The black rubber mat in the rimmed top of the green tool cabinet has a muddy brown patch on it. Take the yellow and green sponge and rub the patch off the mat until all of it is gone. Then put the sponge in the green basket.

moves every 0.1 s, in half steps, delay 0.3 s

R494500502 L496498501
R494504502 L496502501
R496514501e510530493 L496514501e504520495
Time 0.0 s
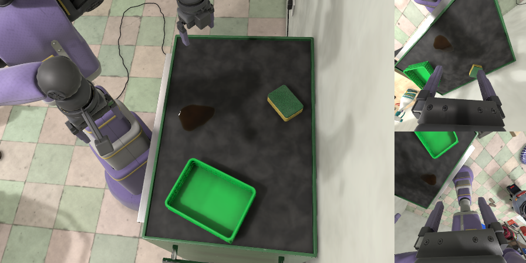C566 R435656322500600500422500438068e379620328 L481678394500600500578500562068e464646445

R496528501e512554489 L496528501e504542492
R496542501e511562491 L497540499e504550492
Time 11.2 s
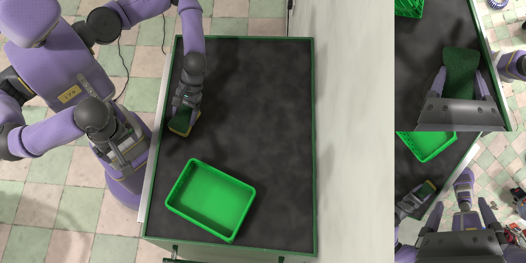C566 R435688322500600500422500438068e382661320 L460741366470578445412501548051e464689446

L511436437
L513432429
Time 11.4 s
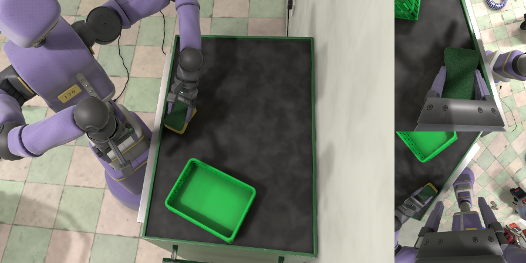C566 R435688322500600500422500438068e382661320 L459736365470578445413500548051e464689445

L516438422e529512413
L518450416502498499500e524506402
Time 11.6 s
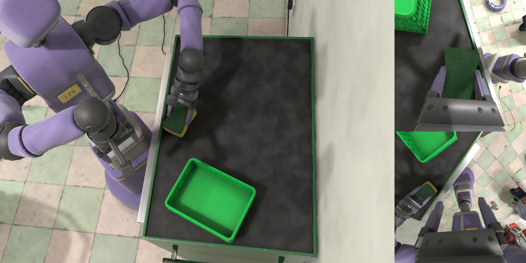C566 R435688322500600500422500438068e382661320 L461729358470578446413500549051e467692439

L519466410505490497500
L522482406508482494500
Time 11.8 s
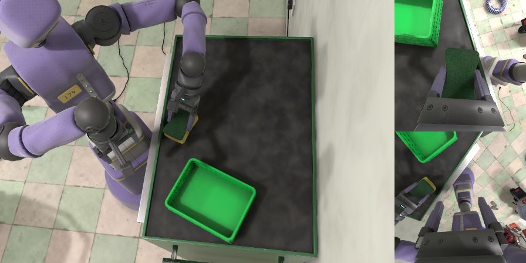C566 R435688322500600500422500438068e382661320 L463722349469578446413500549051e471693430

L525494404511478495500
L524500402511478495500
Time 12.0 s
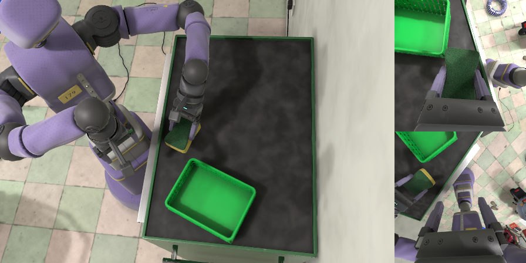C566 R435688322500600500422500438068e382661320 L466718339472580447411499546051e472694418

L524504402510480493500
L524504407510480493500
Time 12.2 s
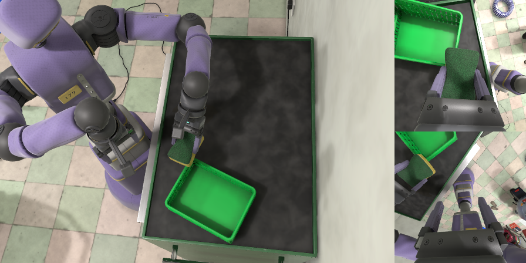C566 R435688322500600500422500438068e382661320 L469718328477583449408498539051e472693406

L519504425507482493500
L512502449506488494500
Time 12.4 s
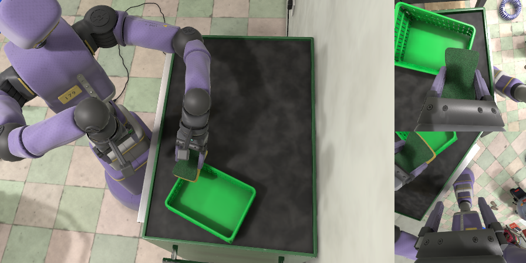C566 R435688322500600500422500438068e382661320 L471718317482585451405498532051e469691394

L506500477
hold
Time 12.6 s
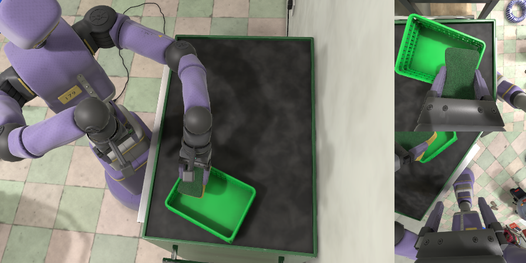C566 R435688322500600500422500438068e382661320 L473718309485587453404498527051e467690388

hold
L499502506499498498500
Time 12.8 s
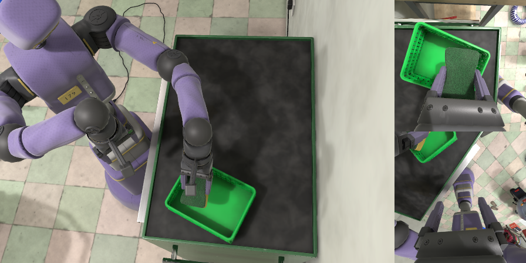C566 R435688322500600500422500438068e382661320 L475718304488588454403499524051e461687378

hold
L495500503
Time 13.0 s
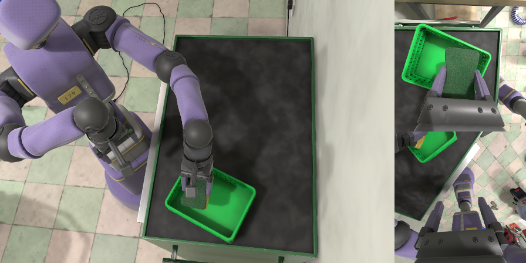C566 R435688322500600500422500438068e382661320 L475718304488588454403500524051e461687378

L495502503
L495522503
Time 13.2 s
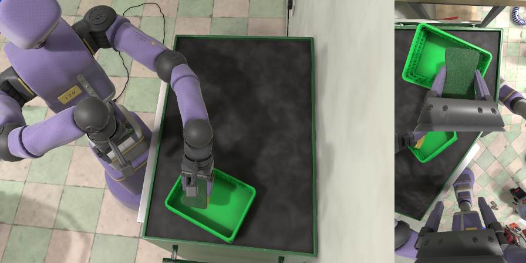C566 R435688322500600500422500438068e382661320 L475719304489588454403500523051e461687379

L495542503
L496554505
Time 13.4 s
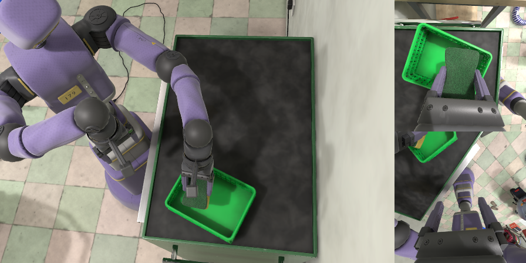C566 R435688322500600500422500438068e382661320 L475719304489588454403500523051e461688379

L496558505
L493552504
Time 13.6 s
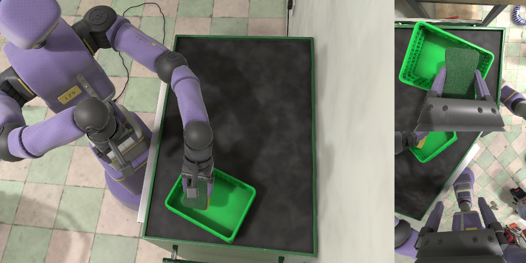C566 R435688322500600500422500438068e382661320 L475724304489588454403500523051e461690379

L493542504500500500517
L495526503
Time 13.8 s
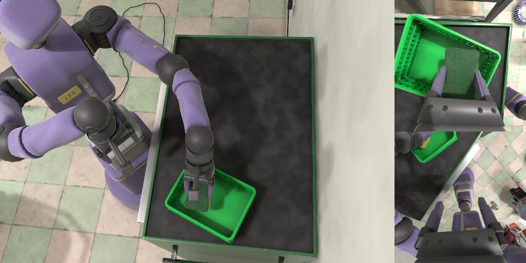C566 R435688322500600500422500438068e382661320 L476731304489588454403500523051e461694379

L495510503
hold
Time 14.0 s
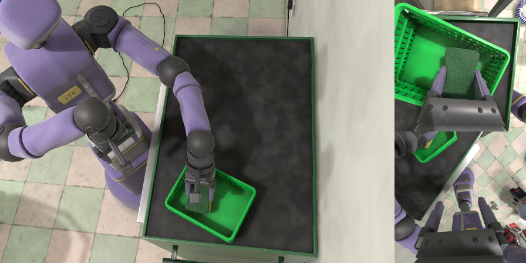C566 R435688322500600500422500438068e382661320 L475736304489588454403500523051e461696380

hold
L496498505
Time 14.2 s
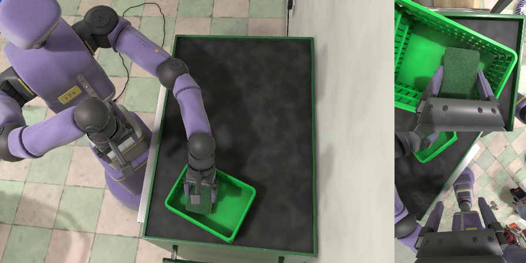C566 R435688322500600500422500438068e382661320 L475737304489588454403500523068e461697379

hold
hold
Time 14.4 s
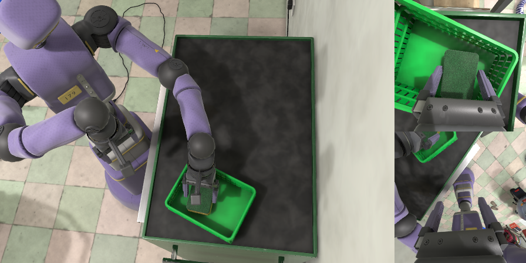C566 R435688322500600500422500438068e382661320 L475737304489588454403500523068e461697379

hold
hold
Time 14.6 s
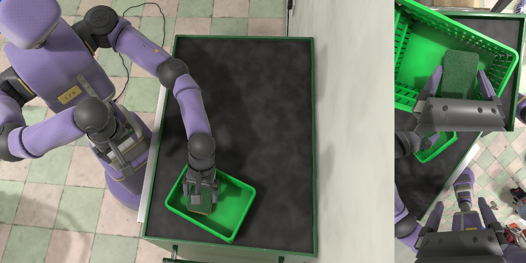C566 R435688322500600500422500438068e382661320 L475737304489588454403500523068e461697379

L493498504
L492496506
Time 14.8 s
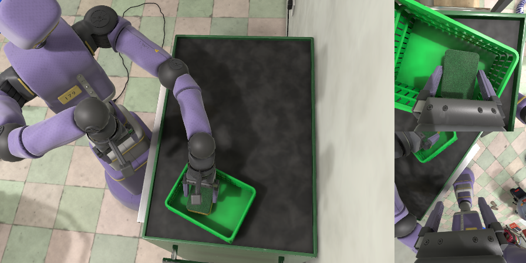C566 R435688322500600500422500438068e382661320 L475737304489588454403500523068e461697379

L490496507
hold
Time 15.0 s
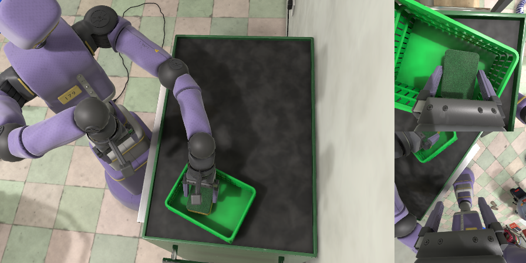C566 R435688322500600500422500438068e382661320 L475737304489588454403500523068e461697380

L493498504
hold
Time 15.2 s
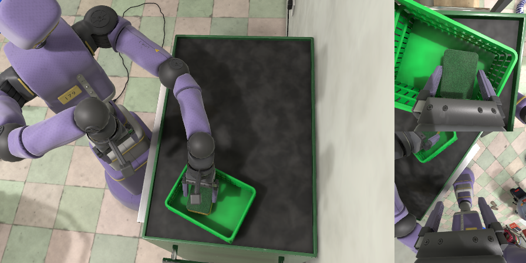C566 R435688322500600500422500438068e382661320 L475737304489588454403500523068e461697380

hold
L494468506e499480496
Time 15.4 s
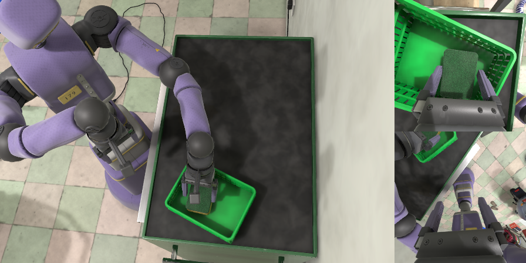C566 R435688322500600500422500438068e382661320 L475737304489588454403500523068e461697380

L493440507e503466498
L491424511
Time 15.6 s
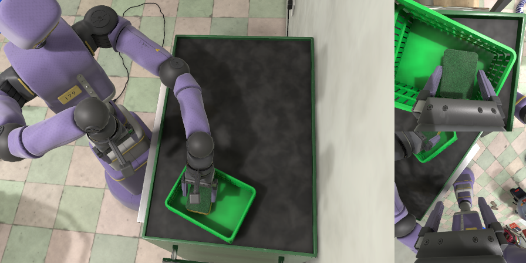C566 R435688322500600500422500438068e382661320 L475737304489588454403500523068e461697380

L487418516
L479418531
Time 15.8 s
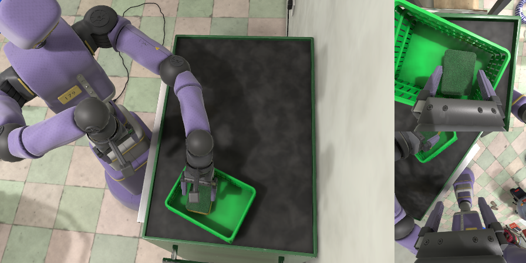C566 R435688322500600500422500438068e382661320 L474731305489588454403500523068e462694381

L471424543
L472438545
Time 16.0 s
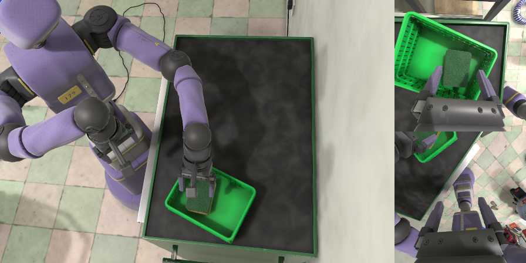C566 R435688322500600500422500438068e382661320 L474722306489588454403500523068e464690382

L477454537
L484474520
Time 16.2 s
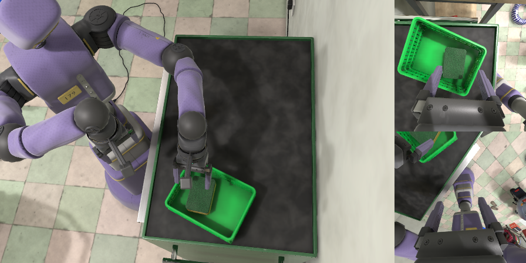C566 R435688322500600500422500438068e382661320 L471713311489588453403500523068e466687387

hold
hold
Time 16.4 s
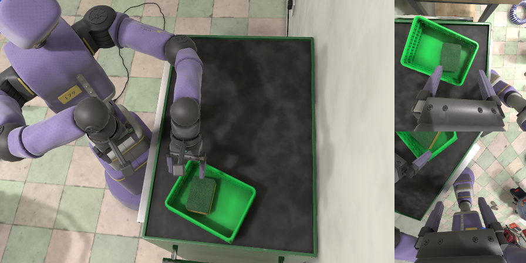C566 R435688322500600500422500438068e382661320 L469708315489588453403500523068e468685390

hold
hold
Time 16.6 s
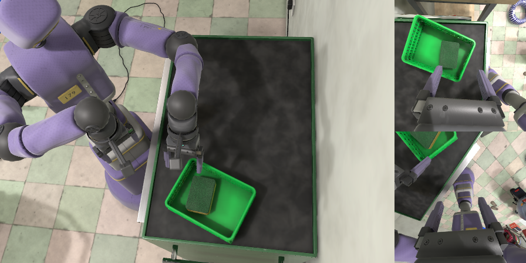C566 R435688322500600500422500438068e382661320 L468707316489588454403500523068e468685390

hold
hold
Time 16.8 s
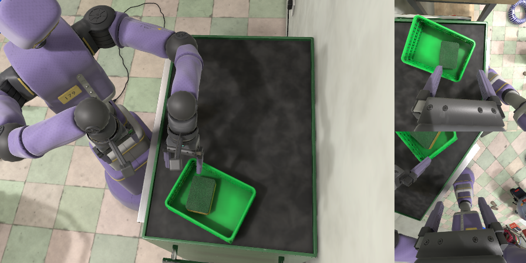C566 R435688322500600500422500438068e382661320 L468707315489588454403500523068e468685390

L497500499
hold
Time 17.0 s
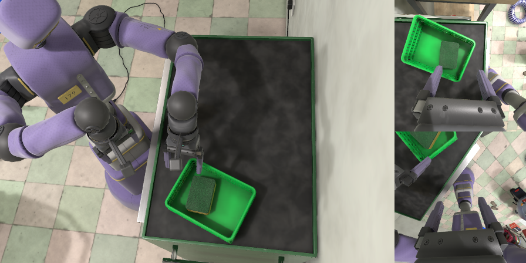C566 R435688322500600500422500438068e382661320 L468707316489588454403500523068e468685390

hold
hold
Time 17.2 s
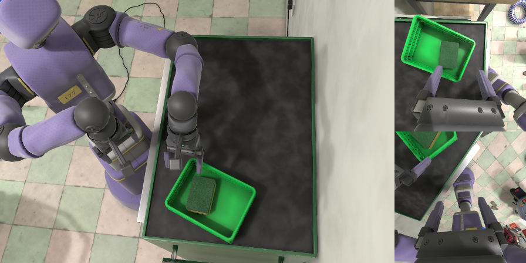C566 R435688322500600500422500438068e382661320 L468707315489588454403500523068e468685390

hold
hold
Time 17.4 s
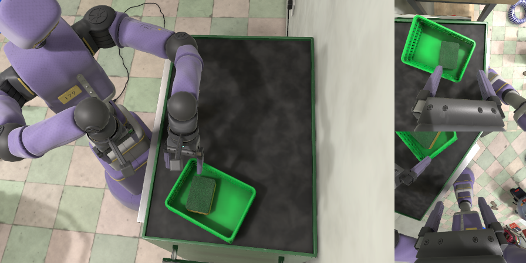C566 R435688322500600500422500438068e382661320 L468707315489588454403500523068e468685390

hold
hold
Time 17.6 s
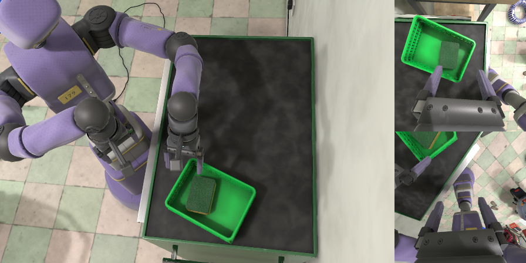C566 R435688322500600500422500438068e382661320 L468707315489588454403500523068e468685390

hold
hold
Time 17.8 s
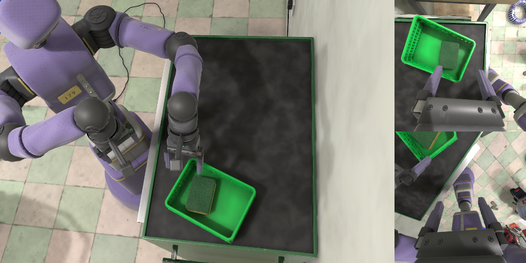C566 R435688322500600500422500438068e382661320 L468707315489588454403500523068e468685390

hold
hold
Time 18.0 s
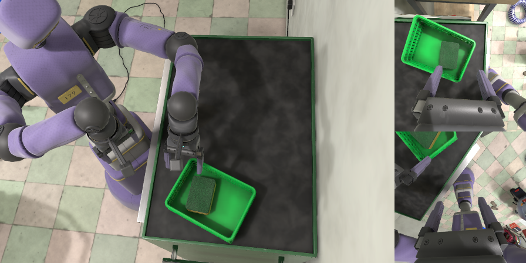C566 R435688322500600500422500438068e382661320 L468707315489588454403500523068e468685390

hold
hold
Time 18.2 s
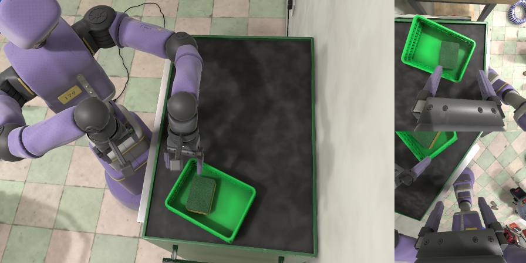C566 R435688322500600500422500438068e382661320 L468707315489588454403500523068e468685390

hold
hold
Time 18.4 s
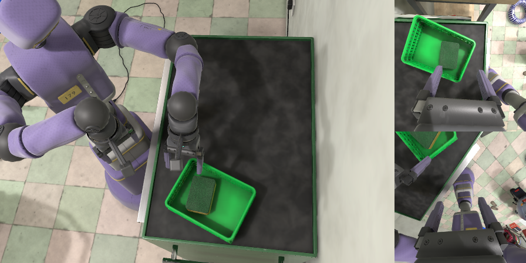C566 R435688322500600500422500438068e382661320 L468707315489588454403500523068e468685390

hold
hold
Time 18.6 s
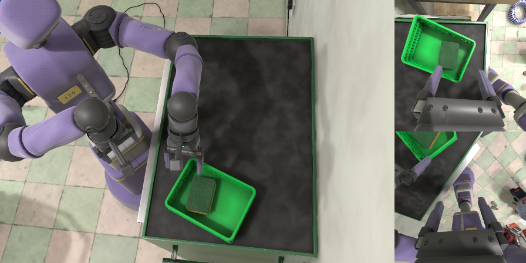C566 R435688322500600500422500438068e382661320 L468707315489588454403500523068e468685390

done
